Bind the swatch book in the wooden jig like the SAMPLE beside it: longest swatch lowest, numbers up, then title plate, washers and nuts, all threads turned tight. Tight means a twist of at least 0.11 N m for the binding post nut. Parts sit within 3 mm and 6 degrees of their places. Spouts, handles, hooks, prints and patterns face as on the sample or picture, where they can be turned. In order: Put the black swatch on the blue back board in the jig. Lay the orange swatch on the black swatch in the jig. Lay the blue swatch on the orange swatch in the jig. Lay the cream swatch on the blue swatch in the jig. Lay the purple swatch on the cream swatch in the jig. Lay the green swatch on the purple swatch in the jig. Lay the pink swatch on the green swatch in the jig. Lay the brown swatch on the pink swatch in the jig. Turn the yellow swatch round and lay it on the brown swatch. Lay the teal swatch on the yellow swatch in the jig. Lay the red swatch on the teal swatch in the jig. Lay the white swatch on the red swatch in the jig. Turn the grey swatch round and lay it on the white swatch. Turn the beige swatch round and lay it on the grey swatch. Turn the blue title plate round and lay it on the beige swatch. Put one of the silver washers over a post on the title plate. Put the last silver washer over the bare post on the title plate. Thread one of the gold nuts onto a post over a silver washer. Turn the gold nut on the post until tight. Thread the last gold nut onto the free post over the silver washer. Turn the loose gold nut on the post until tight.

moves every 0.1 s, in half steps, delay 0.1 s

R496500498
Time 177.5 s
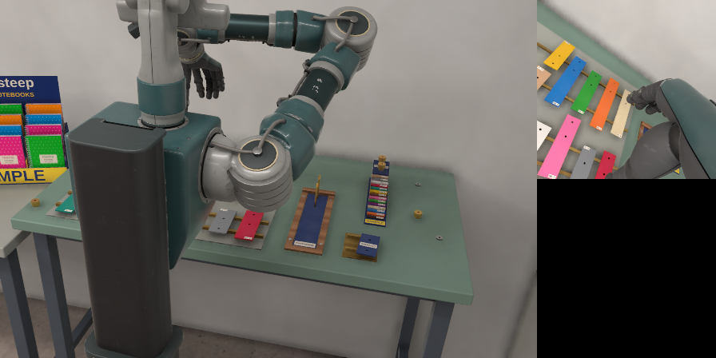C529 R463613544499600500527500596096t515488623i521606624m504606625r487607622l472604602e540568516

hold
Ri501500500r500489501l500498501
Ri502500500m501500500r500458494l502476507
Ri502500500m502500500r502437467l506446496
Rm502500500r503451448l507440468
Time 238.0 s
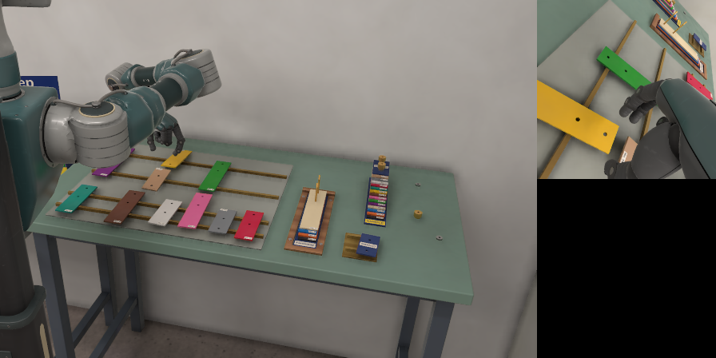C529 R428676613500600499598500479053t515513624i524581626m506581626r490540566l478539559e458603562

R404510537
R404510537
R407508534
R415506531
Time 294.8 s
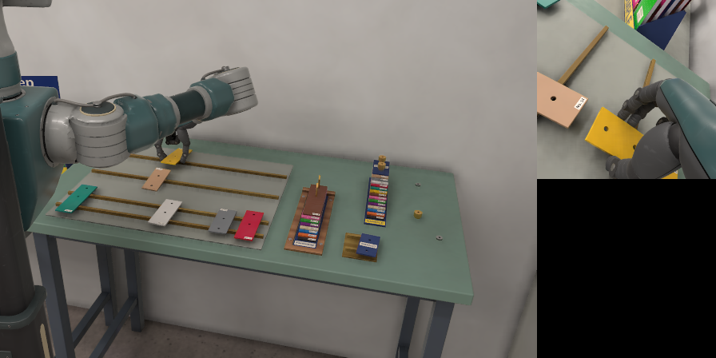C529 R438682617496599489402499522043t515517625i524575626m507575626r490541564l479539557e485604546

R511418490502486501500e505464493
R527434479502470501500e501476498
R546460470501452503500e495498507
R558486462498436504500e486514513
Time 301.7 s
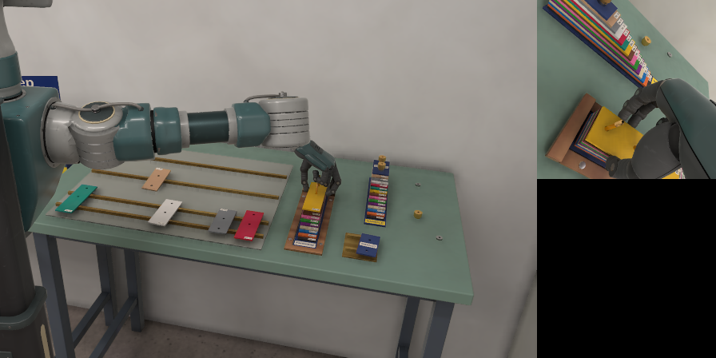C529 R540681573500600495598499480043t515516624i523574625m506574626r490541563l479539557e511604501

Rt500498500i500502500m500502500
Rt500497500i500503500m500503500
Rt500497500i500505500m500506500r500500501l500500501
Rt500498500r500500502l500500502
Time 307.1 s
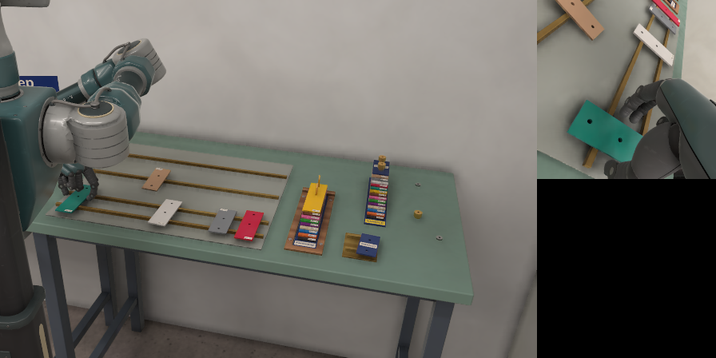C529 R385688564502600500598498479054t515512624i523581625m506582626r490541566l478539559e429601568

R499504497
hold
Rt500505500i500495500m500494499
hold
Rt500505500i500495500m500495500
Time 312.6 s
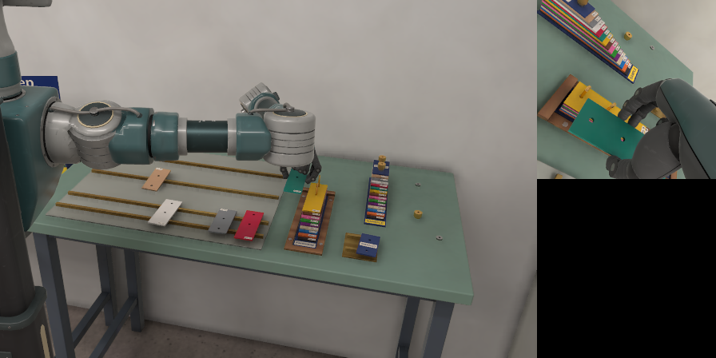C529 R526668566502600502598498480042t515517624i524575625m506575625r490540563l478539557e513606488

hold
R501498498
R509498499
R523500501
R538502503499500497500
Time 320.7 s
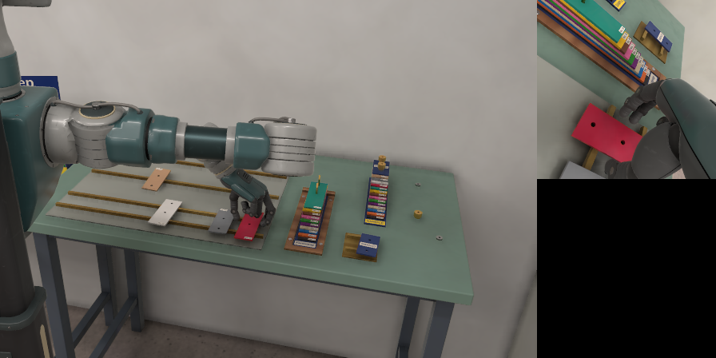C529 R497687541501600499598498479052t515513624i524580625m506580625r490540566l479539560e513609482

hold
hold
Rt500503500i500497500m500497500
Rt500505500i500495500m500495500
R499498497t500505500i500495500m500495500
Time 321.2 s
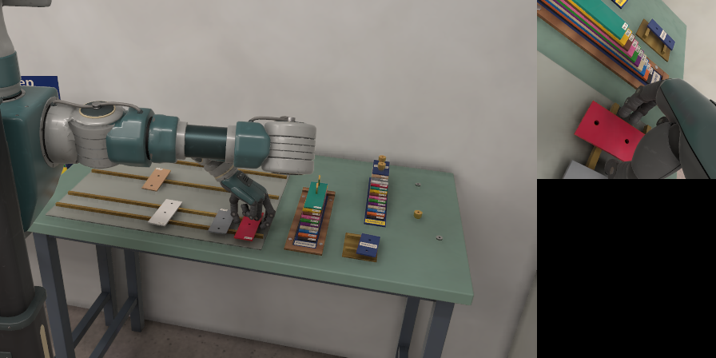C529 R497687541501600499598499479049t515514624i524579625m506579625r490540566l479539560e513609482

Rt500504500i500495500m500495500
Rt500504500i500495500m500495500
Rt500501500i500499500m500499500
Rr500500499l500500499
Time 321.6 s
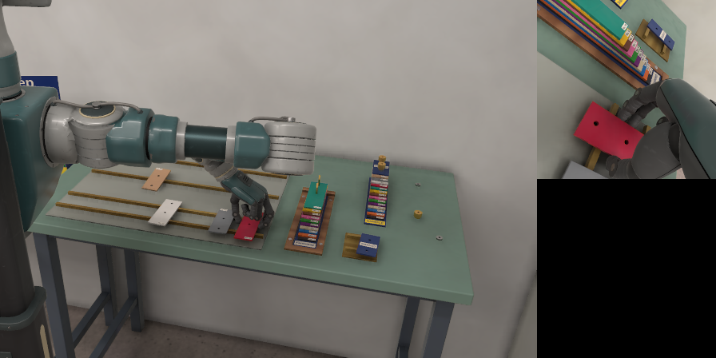C529 R497687541501600500598499479042t515517624i524574626m506574626r490540566l479539560e513609482

Rm500500499r500500498l500500498
Rt500502500
Rt500503500i500498500m500498500r500500498
Rm500498500l500500499
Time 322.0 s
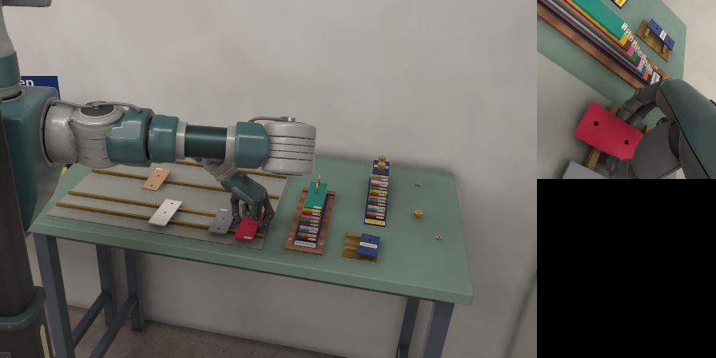C529 R497687541501600500598499479043t515517624i524575626m506575625r490540564l479539558e513609482

R498496499
R498484499
R500466500
R507442505
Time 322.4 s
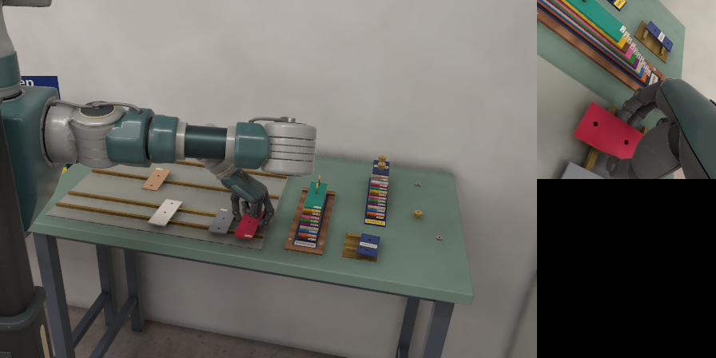C529 R497684541501600500598498479042t515517625i524574626m506574626r490540563l479539557e513609481

R518426514
R540430534
R558446551
R570462561499500502500
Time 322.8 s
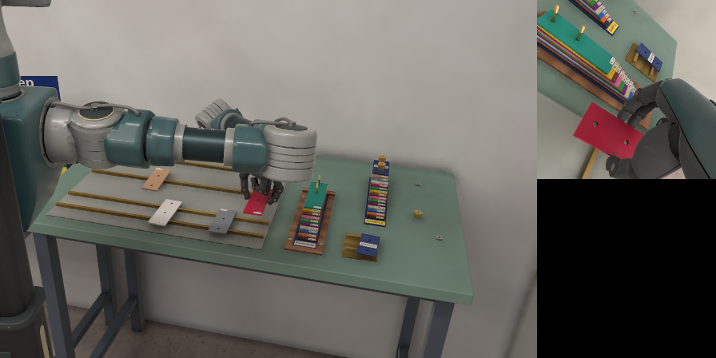C529 R505670548501600499598499479042t515517625i524574626m506574626r490540563l479539557e513609479

R573474564
R571488563
R565502556
R550506541
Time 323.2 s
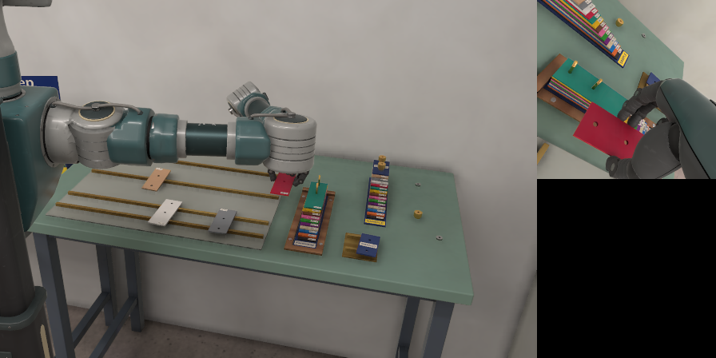C529 R521667562500600499598499479042t515517625i524574626m506574626r490540563l479539557e513607487

R532506527
R514502513
R504500502502500501500
hold
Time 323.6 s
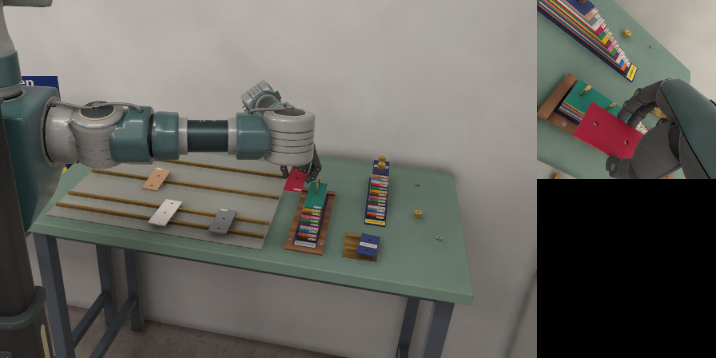C529 R526668566500600499598500479042t515517625i524574626m506574626r490540563l479539557e512607490

R497498497500500500500
hold
R498500499
R510500502
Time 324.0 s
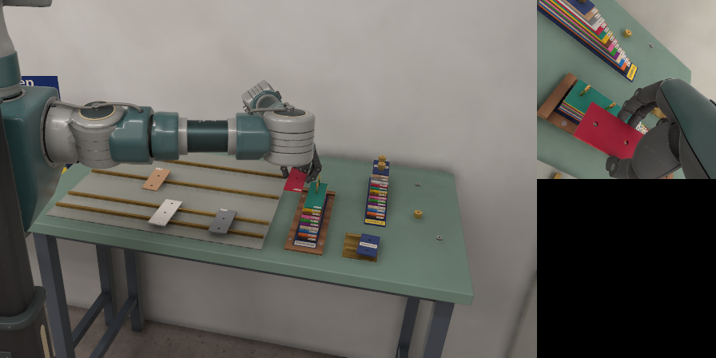C529 R526668566500600499598500479042t515517625i524574626m506574626r490540563l479539557e512607490

R524500506501500498500
R535500509
R544502510
R544502510501500498500
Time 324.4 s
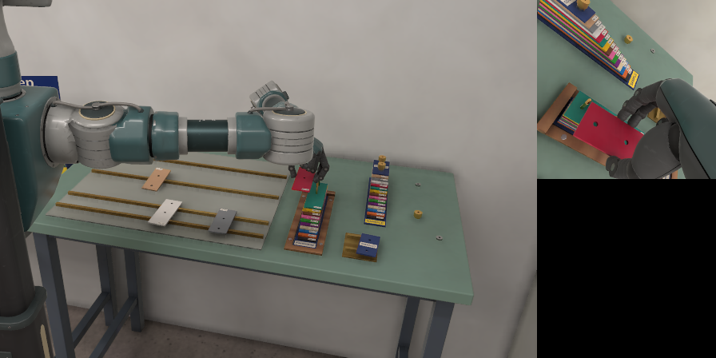C529 R534669568500600499598499479042t515517625i524574626m506574626r490540563l479539557e512606491

R537504510502500496500
R524508506
R509512499
R501510498
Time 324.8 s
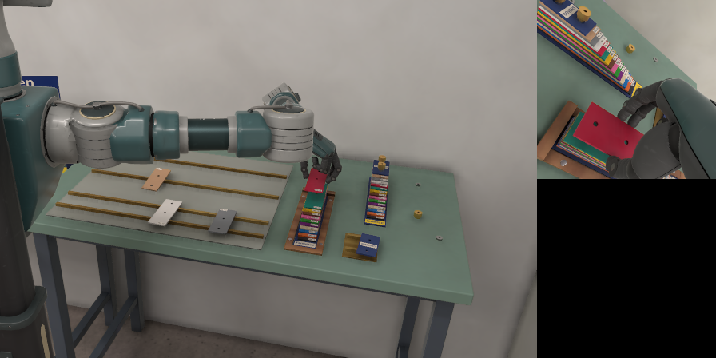C529 R539671570502600500598498479042t515517625i524574626m506574626r490540563l479539557e512607493

R499508497
hold
hold
hold
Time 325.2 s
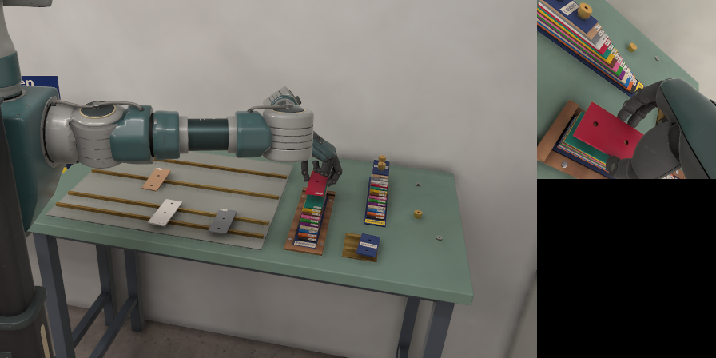C529 R540672570502600500598498479042t515517625i524574626m506574626r490540563l479539557e512607493

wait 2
R496500498
R498502499
R498502499
R497502497
hold
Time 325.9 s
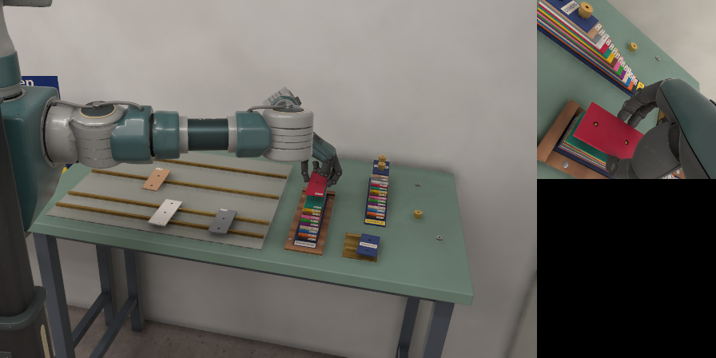C529 R540673570502600500598498479042t515517625i524574626m506574626r490540563l479539557e512607493

hold
R498498499
hold
hold
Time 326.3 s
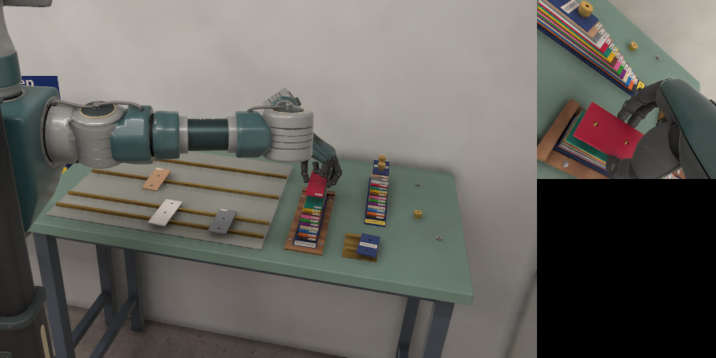C529 R540673570502600500598498479042t515517625i524574626m506574626r490540563l479539557e512607493

hold
R499502497
R499504497
R497506497
R496504498
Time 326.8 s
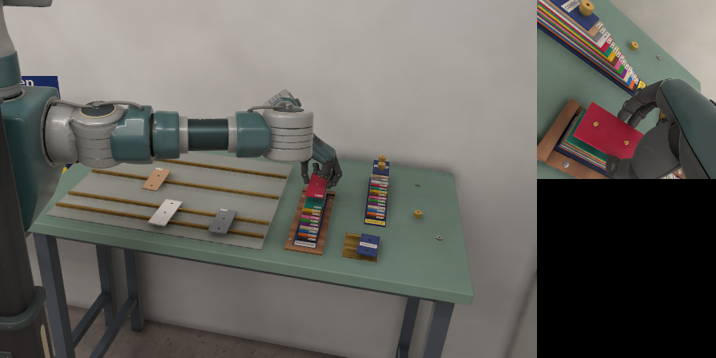C529 R540674570502600500598498479042t515517625i524574626m506574626r490540563l479539557e512607493

R496504498
hold
R499502497
hold
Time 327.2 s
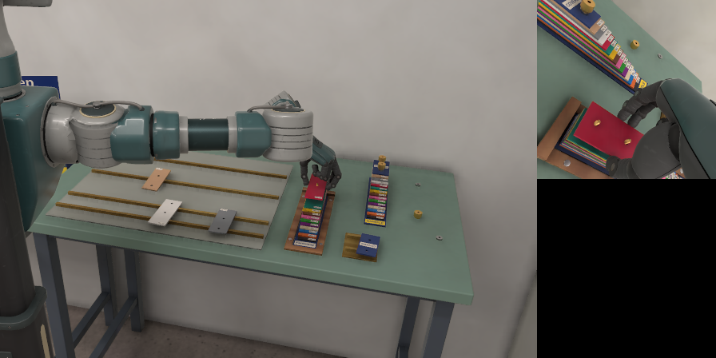C529 R540675570502600500598498479042t515517625i524574626m506574626r490540563l479539557e512607493

R498502499
R496504498
R497508497
R499512497
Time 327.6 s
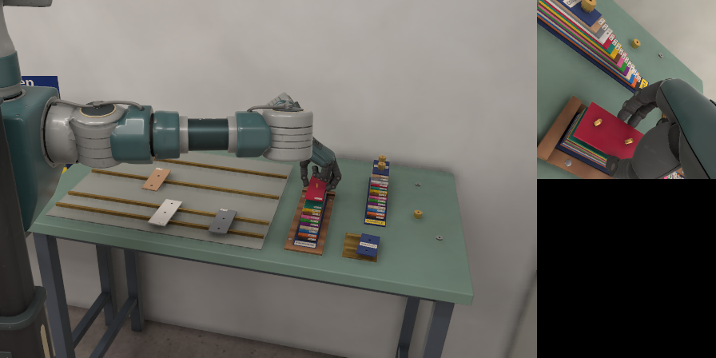C529 R540677570502600500598498479042t515517625i524574626m506574626r490540563l479539557e512607494

R498514499
R498514499t501502500m500499500
R499508497t500501500i500499500
Rt500499500i500501500m500501500
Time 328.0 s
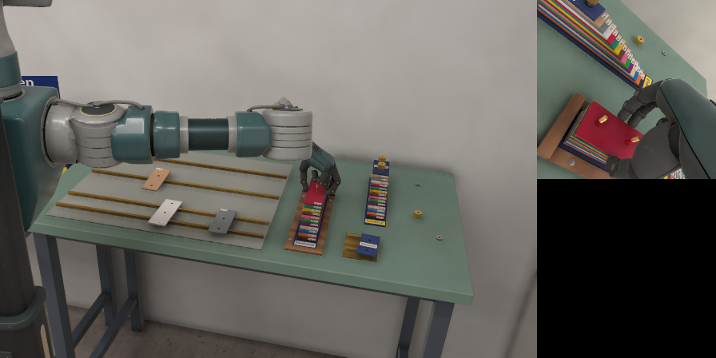C529 R540680570502600500598498479043t515516625i524574626m506575626r490540563l479539557e512607495

Rt500499500i500502500m500502500
Rt500498500i500503500m500503500
Rt500497500i500503500m500503500
Rt500496500i500506500m500505500r500500501l500500501
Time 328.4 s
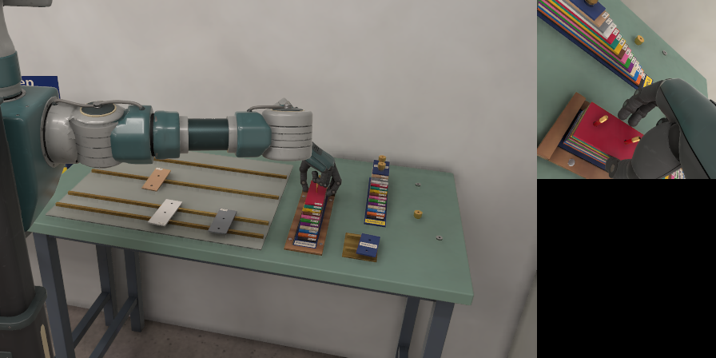C529 R540680570502600500598498479048t515514625i524577626m506578626r490540563l479539557e512607494

Rt500498500r500500502l500500502
Ri500503500
hold
Rr500500501
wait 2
R496482498
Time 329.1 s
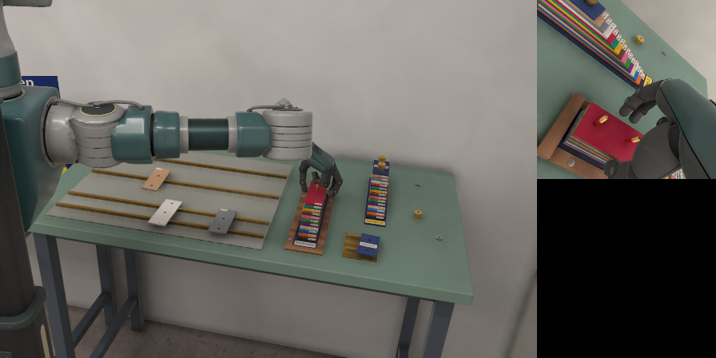C529 R540680570502600500598498479054t515512625i524582626m506581626r490540566l479539559e512607494

R496462498
R493440497
R483430495
R450452489
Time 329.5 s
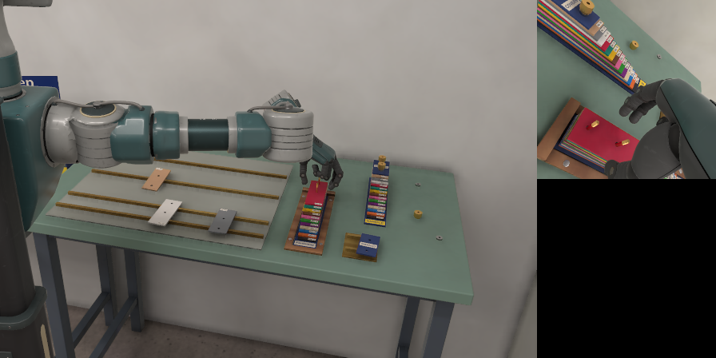C529 R539670570502600500598498479054t515512625i524582626m506581626r490540566l479539559e512607492

R416480483
R395500481
R391508481499502502500
R391514481
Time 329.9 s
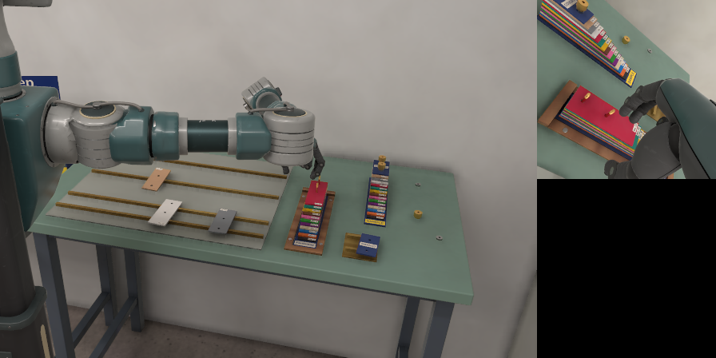C529 R521666566502600500598498479054t515512625i524582626m506581626r490540566l479539559e512607491

R391516481
R391518479
R391518479
R391518479
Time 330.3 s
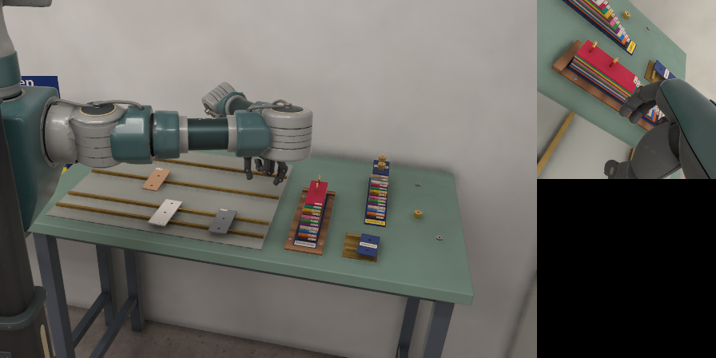C529 R498670562502600500598499478054t515512625i524582626m506581626r490540566l479539559e511607498

R391518481
R391518481499502502500
R391520481
R389518480
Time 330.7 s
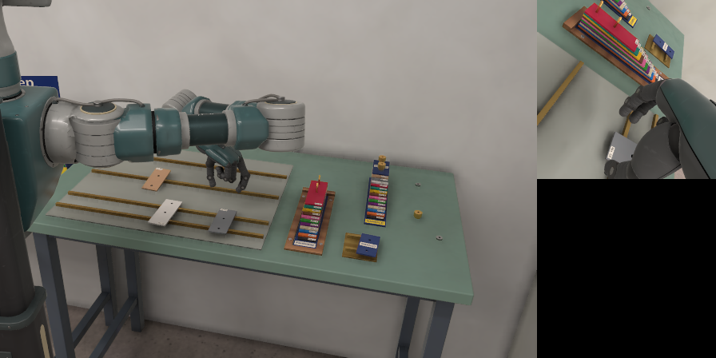C529 R475674558501600500597499477054t515512625i524582626m506581626r490540566l479539559e507609512

R391518481
R395518481
R404516480
R426510485
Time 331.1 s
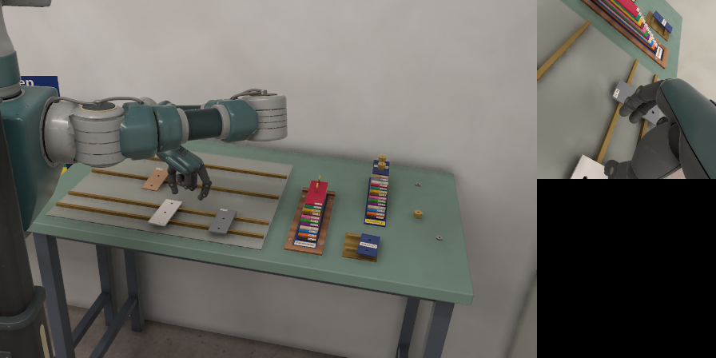C529 R452678554501600500597499477054t515512625i524582626m506581626r490540566l479539559e497612532

R452508490
R476504494
Re483416525
Re477390527
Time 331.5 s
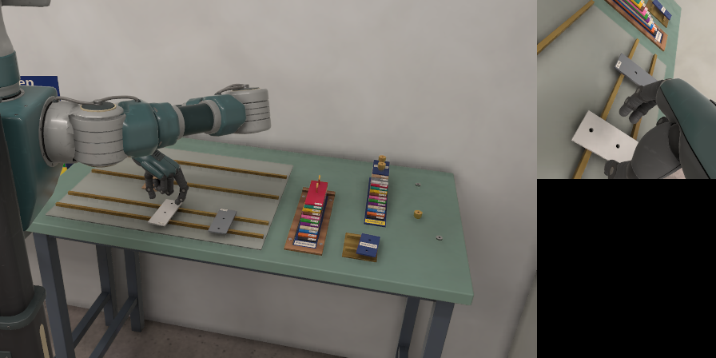C529 R443680552500600499597500477054t515512625i524582626m506581626r490540566l479539559e491608539

hold
hold
hold
hold
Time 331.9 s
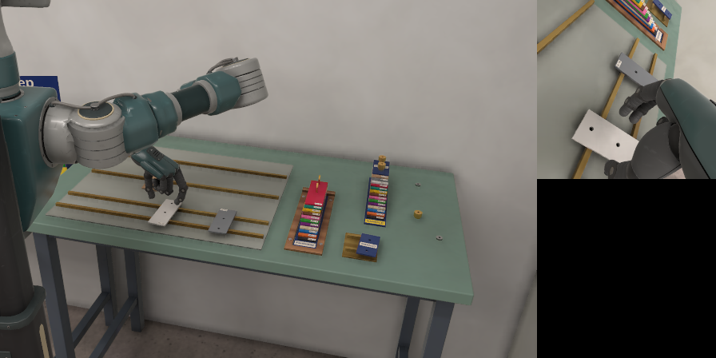C529 R443679552500600500597500477054t515512625i524582626m506581626r490540566l479539559e490600541

hold
R497510497501502498500
R500522496
R500526496501500498500
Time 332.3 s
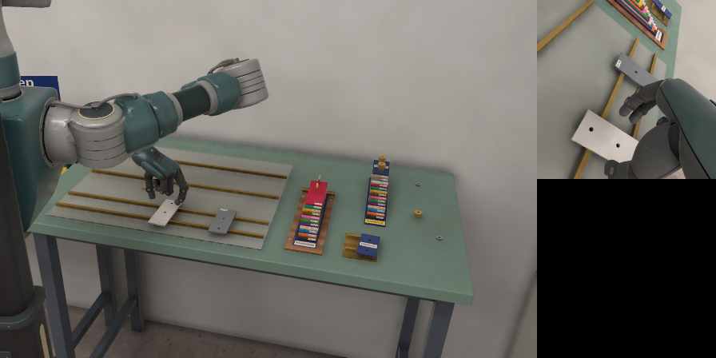C529 R443681552501600500597499476054t515512625i524582626m506581626r490540566l479539559e489601541

R500526496501500498500
R500524496
R498520499
R498512499
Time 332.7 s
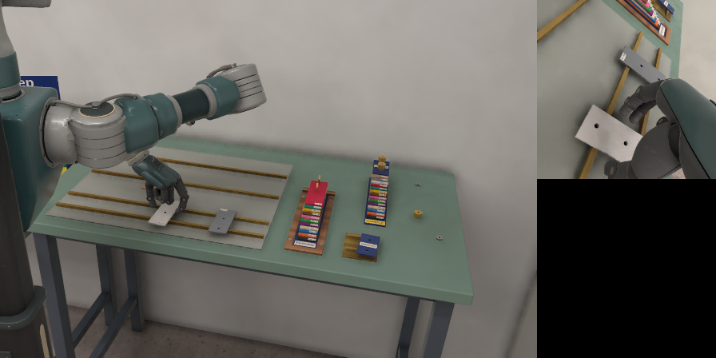C529 R444687551501600500597499476054t515512625i524582626m506581626r490540566l479539559e488604543

hold
hold
Rt500503500i500497500m500497500
Rt500505500i500495500m500494500
R499498497i500495500
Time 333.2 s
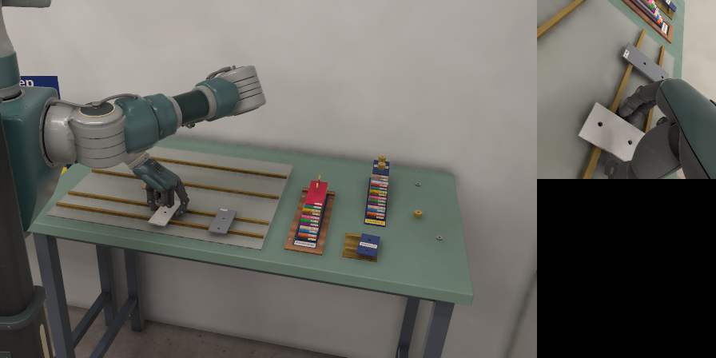C529 R444688552501600500597499476051t515514625i524580626m506580626r490540566l479539559e488605543

Rt500504500i500494500m500494500
Rt500504500i500494500m500494500
Rt500499500i500493500m500499500
Rt500502499i500498499m500499499
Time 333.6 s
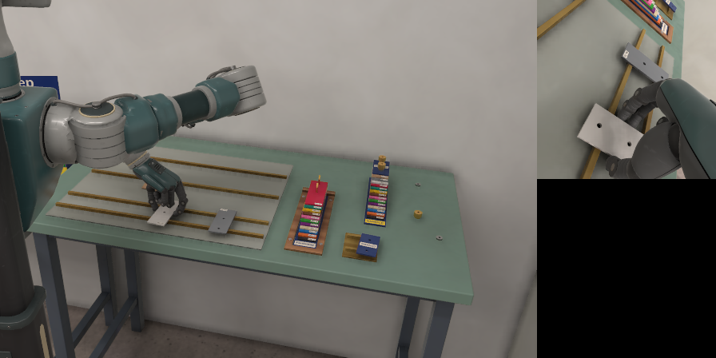C529 R444688551501600500597499476042t515516625i524574626m506574626r490540566l479539559e488605542

Rm500499499r500500499l500500499
Rr500500498
Rt501503500i499500500
hold
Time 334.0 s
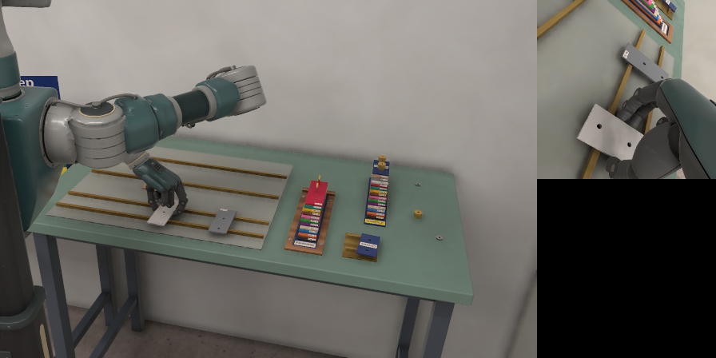C529 R444688551501600500597499476042t515516624i524573625m506574625r491540565l478539558e488605542

hold
R498484499
R501466498
R512444498
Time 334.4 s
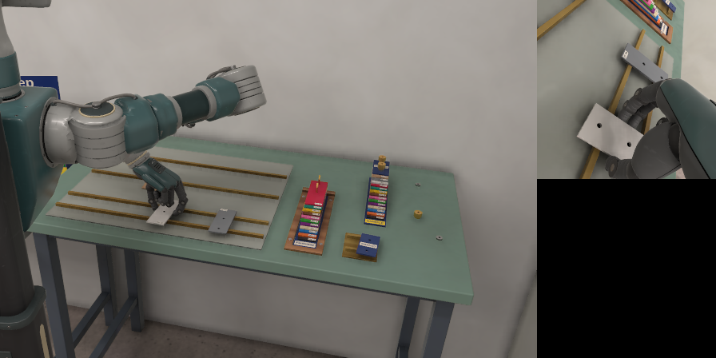C529 R444685552501600500597499476043t515516624i523574625m506574625r491540564l478539558e489603541

R528432501
R556444507
R581464513498500499500
R594478514498498499500
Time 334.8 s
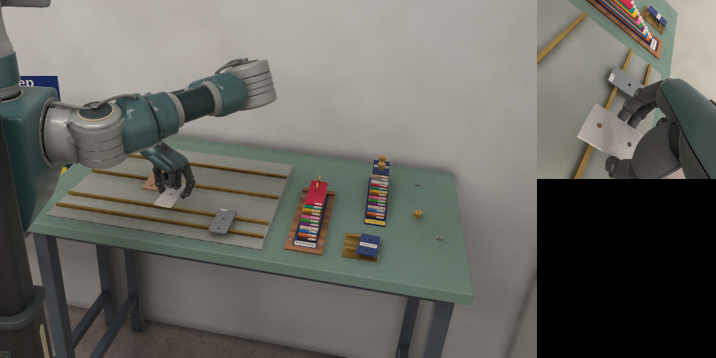C529 R453673553501600500597499476043t515516624i523574625m506574625r491540564l478539558e499598528

R597484513500498500500e546502409
R596488515
R596488515500500500500t499502500l501500499
R596488515
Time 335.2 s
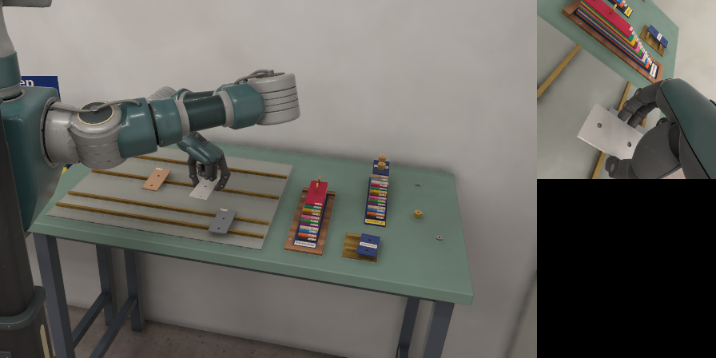C529 R475670557501600499597499477043t515516624i523574625m506574625r491540564l478539558e508599509

R598488516500498500500
R598486516
R598488516
R598490516501498498500
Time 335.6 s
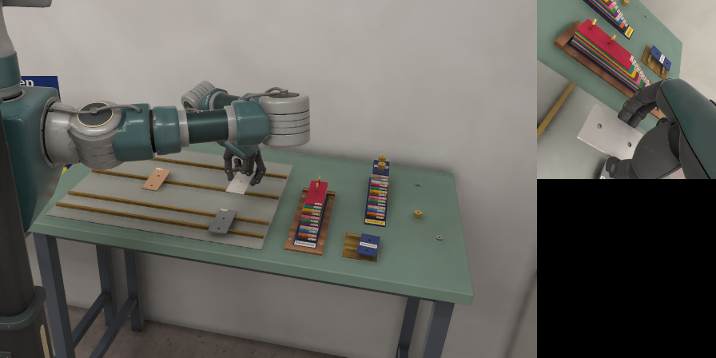C529 R497667561500600498597500478043t514516624i523574625m506574625r491540564l479539557e512604495

R596494515
R591500515
R583506514
R562506512
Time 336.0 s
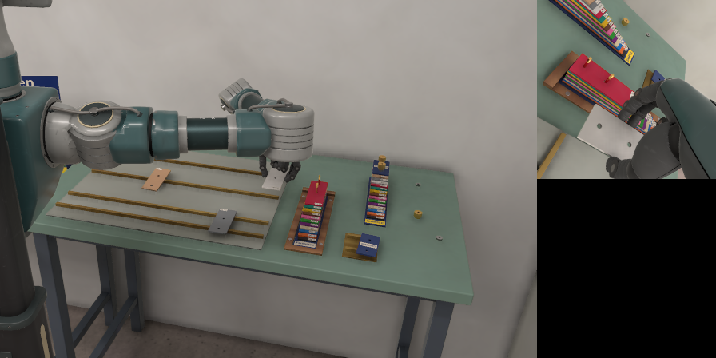C529 R518667564500600498598499479043t514516624i523574625m506574625r491540564l479539557e512606490

R540504508500500500500
R518500503
hold
hold
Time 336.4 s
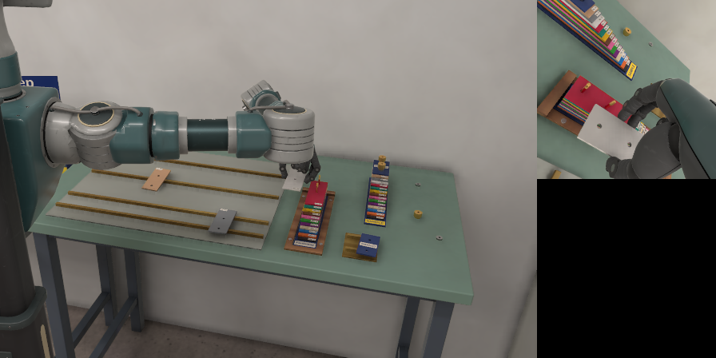C529 R526668566500600498598500479043t514516624i523574625m506574625r491540564l479539557e512606490

hold
R510500502501498498500
R525502508
R538502512
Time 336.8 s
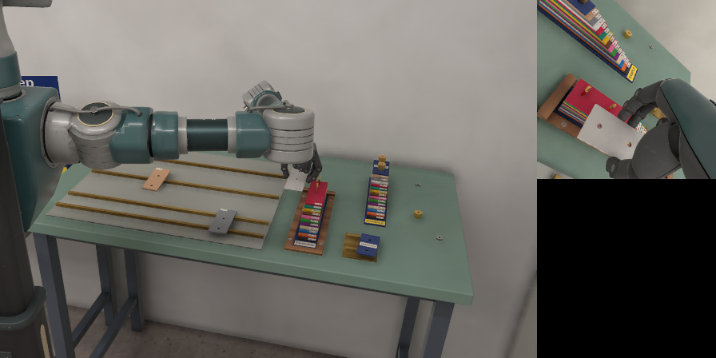C529 R528668567501600498598499480043t514516624i523574625m506574625r491540564l479539557e512606491

R546502515503500499500
R546502513
R541504511
R525508507501498498500
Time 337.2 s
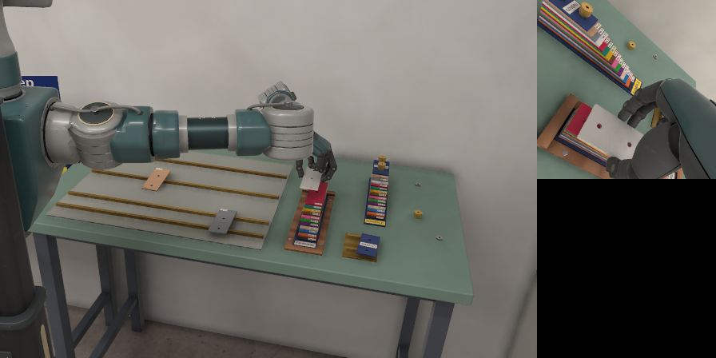C529 R538669571501600499598499480043t514516624i523574625m506574625r491540564l479539557e512605493

R512512503
R503510499
R498506499
R496502498
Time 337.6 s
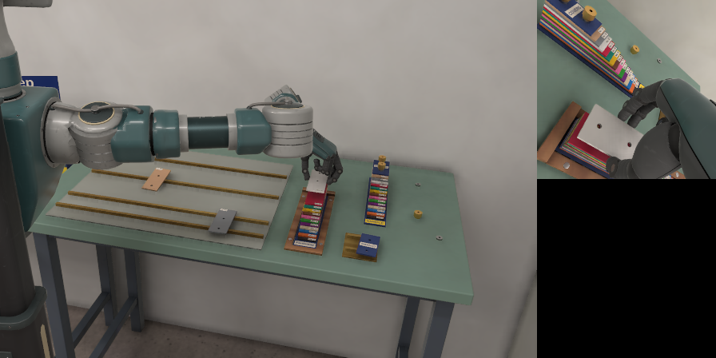C529 R540672571501600499598498481043t514516624i523574625m506574625r491540564l479539557e512605494

hold
hold
hold
R499498497502502501500
hold
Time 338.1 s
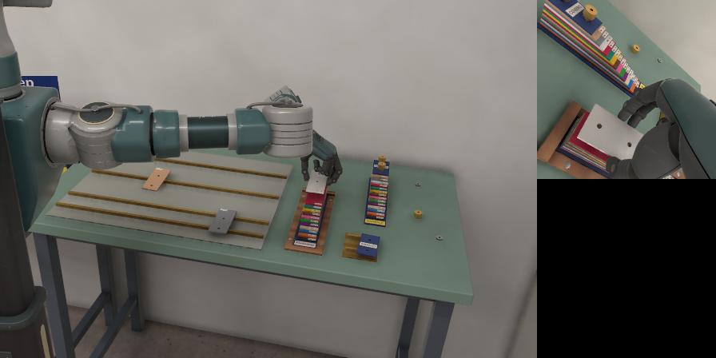C529 R540672571501600499598499480043t514516624i523574625m506574625r491540564l479539557e512605494

R499500497500502500500
R496502498
R496504498
hold
